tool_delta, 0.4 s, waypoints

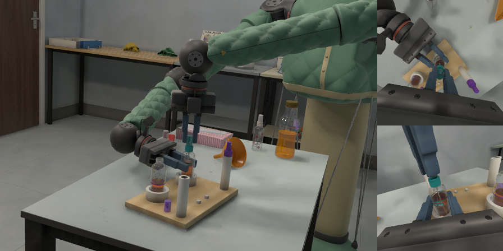R 32 381 1069, 87 14 -48, -48 0 -88, 35. L 30 308 1074, 0 100 0, 100 0 6, 15. Base. Camera 449, 2 25 97, 100 -9 0

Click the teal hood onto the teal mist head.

R500500500500500500497 L501500501500500500494 B500500500
